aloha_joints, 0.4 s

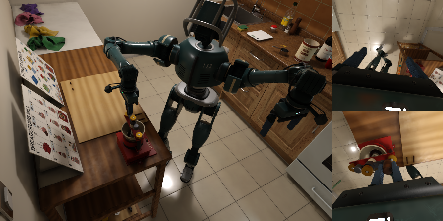R joints 107 35 -91 87 -76 99 88, 496 -162 250, 0 0 -100, -56 -83 0, 23. L joints 150 49 -131 65 -61 114 -125, 438 432 433, 0 1 -100, 72 -69 0, 110. Torso joints 406. Base. Camera 1095 266 989, -66 -27 -71, -47 88 10
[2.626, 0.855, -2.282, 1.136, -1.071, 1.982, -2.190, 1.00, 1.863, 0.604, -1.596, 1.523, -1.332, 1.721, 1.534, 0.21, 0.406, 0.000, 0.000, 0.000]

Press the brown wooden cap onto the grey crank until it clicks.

[2.620, 0.851, -2.282, 1.130, -1.071, 1.981, -2.193, 1.00, 1.861, 0.606, -1.632, 1.529, -1.332, 1.685, 1.530, 0.00, 0.406, 0.000, 0.000, 0.000]
